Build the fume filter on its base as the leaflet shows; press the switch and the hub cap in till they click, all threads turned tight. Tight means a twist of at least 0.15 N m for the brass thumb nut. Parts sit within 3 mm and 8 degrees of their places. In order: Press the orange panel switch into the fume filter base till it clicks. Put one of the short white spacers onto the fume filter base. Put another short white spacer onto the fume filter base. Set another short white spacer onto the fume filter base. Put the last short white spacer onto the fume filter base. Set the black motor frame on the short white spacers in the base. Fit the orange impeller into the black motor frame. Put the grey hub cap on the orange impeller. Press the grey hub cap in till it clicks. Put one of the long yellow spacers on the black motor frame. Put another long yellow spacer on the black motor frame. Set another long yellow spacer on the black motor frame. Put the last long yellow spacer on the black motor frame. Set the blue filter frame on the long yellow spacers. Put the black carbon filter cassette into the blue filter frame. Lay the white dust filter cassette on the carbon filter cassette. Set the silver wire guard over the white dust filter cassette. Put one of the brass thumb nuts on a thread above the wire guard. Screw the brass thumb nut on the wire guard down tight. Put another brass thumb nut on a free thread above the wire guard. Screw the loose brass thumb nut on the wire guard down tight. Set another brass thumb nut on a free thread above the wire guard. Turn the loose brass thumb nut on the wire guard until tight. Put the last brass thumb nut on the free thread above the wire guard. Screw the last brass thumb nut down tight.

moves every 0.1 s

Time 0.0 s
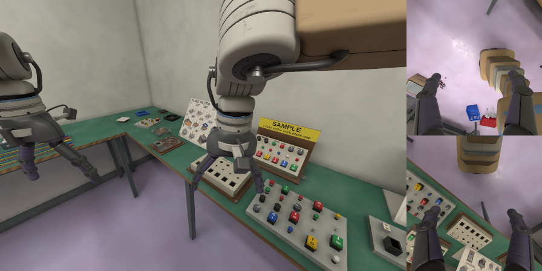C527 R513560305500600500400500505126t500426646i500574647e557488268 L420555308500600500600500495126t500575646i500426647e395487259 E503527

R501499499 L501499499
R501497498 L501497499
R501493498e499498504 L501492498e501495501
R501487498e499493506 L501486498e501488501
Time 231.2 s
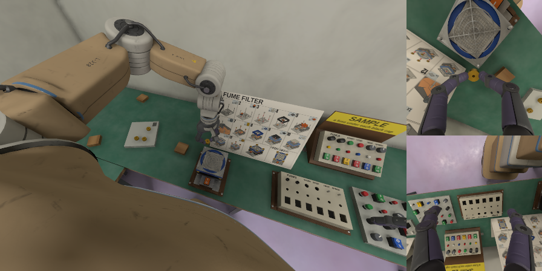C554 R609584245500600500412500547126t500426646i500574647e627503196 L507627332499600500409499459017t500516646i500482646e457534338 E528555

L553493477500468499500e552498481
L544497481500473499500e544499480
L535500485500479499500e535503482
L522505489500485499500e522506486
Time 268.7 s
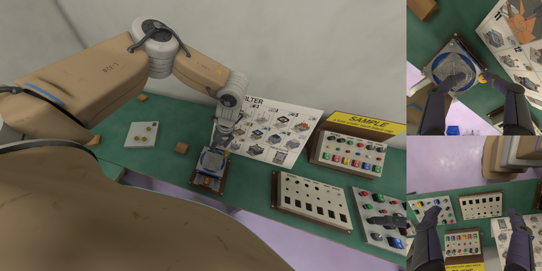C554 R609584246500600500412500547126t500426646i500574647e626503196 L519630326500600501584500554032t500525646i500476646e470532333 E528555

L438501516499487500500
L434504517499487501500
L433506517500486501500
L434506517500486500500
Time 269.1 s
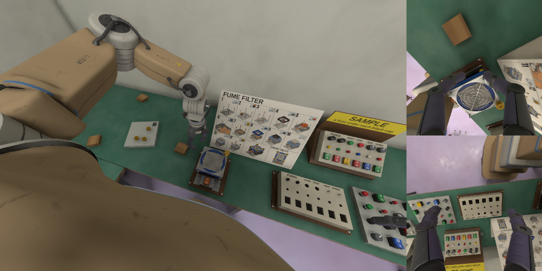C554 R609584245500600500412500547126t500426646i500574647e627503196 L490631333500600500571500570033t500525646i500475647e445533340 E528555

L433506517500486500500e437501499
L431506517500486500500e437501493
L431506517500486500500e438501487
L433506517500486500500e441507482
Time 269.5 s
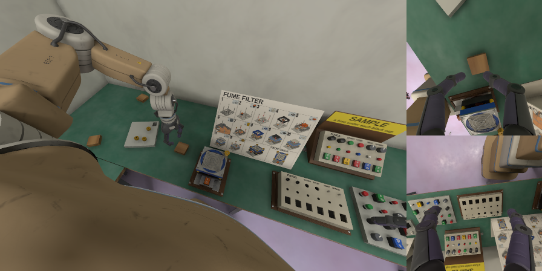C554 R609583245500600500412500547126t500426646i500574647e627503196 L463634341501600500555499583033t500525646i500475647e418533337 E528555

L434506517500486501500e445510477
L433505517500486501500
L433505517500487501500
L434506517500487500500
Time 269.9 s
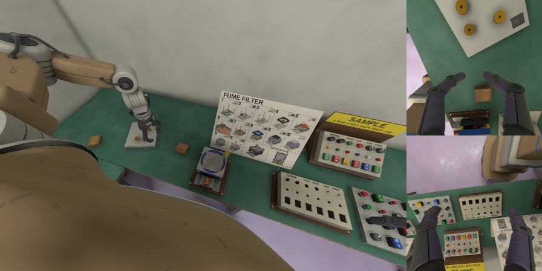C554 R610584246500600500412500547126t500426646i500574647e628504196 L436638349500600500538500593033t500525646i500475647e397537327 E528555

L440506515500487500500
L447508513501488501500
L456509511501491501500
L467510508501494501500
